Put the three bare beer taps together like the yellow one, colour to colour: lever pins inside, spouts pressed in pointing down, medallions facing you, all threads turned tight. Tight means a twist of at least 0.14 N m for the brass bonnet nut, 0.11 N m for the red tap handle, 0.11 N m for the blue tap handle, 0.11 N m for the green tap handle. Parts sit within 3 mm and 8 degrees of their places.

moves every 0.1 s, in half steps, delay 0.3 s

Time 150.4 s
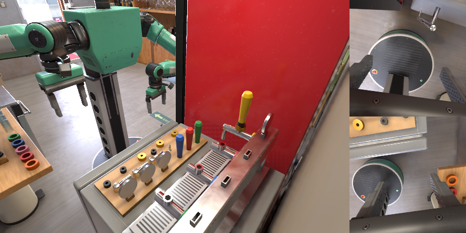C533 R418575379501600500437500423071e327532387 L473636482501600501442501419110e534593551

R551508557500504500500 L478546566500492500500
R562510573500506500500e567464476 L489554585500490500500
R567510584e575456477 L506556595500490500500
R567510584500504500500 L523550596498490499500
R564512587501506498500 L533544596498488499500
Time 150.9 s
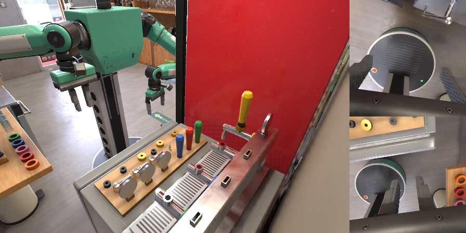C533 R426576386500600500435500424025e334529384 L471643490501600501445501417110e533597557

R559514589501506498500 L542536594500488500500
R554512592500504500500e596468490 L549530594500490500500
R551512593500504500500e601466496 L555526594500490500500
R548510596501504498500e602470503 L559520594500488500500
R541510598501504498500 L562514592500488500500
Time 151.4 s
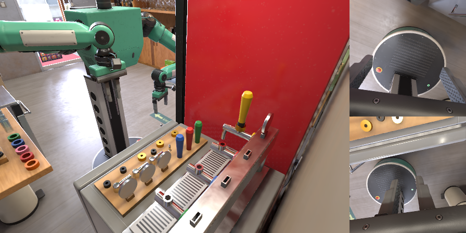C533 R444580409500600500431499427025e356520378 L477656516501600501454501411110e534596588

R535512598503504499500 L562510592500490500500
R527512589502504501500 L560504592500490500500
R518508571500504500500e577482517 L560498592500488500500
R509506549 L560494592500488500500
R503502524 L560488592500490500500
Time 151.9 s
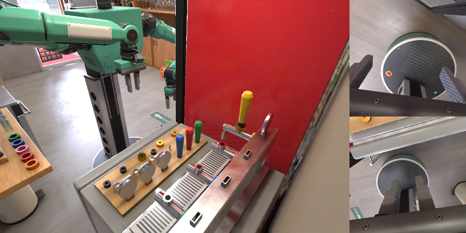C533 R456584434499600500428499430025e384512379 L493661541500600500463500407110e532578620

L556484590500490500500
L554478592501490498500
L549472592501490498500
L545466593500488500500
L536466588500490500500
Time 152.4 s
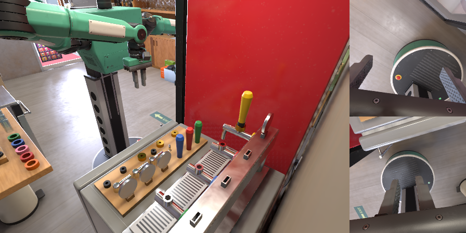C533 R459585446499600499427499431025e396510382 L510659566499600500473500404110e522554643

L523470569500492500500
L514478547500494500500
L505488523
L500496506
hold
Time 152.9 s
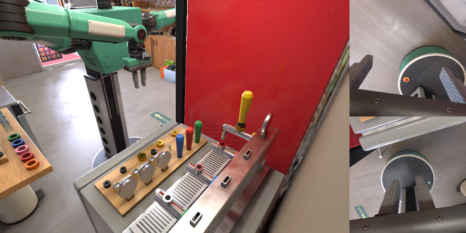C533 R459585446499600500427499431025e396510382 L521651589500600500482500402110e508532655

hold
hold
hold
R496498501 L494498498
R494498500 L494496500
hold
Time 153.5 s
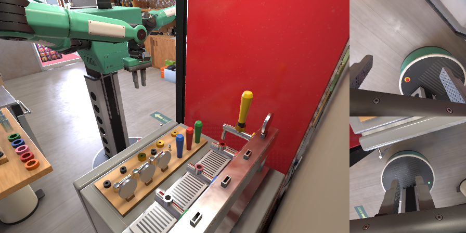C533 R459585445499600500427499431025e396510382 L522650592500600500483500401110e506530656

hold
hold
R498498499 B502497502
B508489507
L497498497 B516478514
B523468520
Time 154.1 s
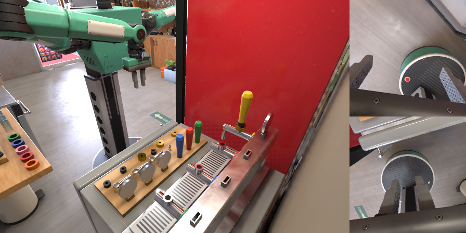C533 R459585445499600500427499431025e395510382 L522650592500600500483500401110e506529656

B530459525
B534454529
B536452530
B535453530
B533456528
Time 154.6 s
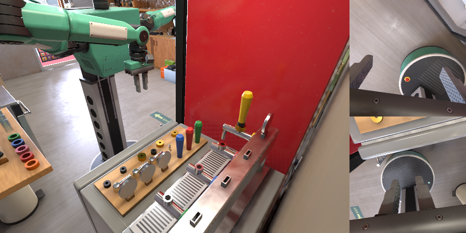C533 R464585433499600499431499427025e403510365 L518650583500600500489500401110e499530646

B528463524
B521471518
B513482511
hold
hold
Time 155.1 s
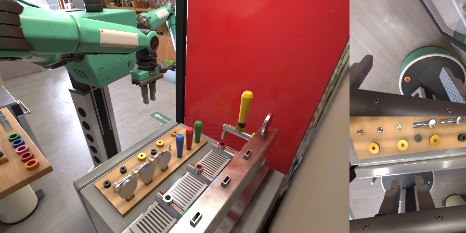C533 R474585409499600500440499420025e422510336 L512650564500600500500500400110e486530626

hold
hold
hold
hold
hold
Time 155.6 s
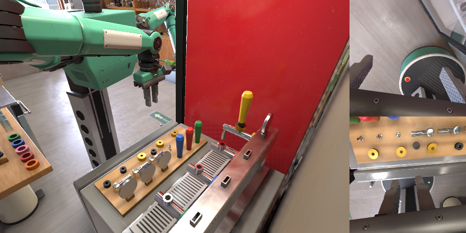C533 R476585406499600499441499419025e425510331 L511650562500600500502500400110e484529622

hold
hold
hold
E503499
E518491
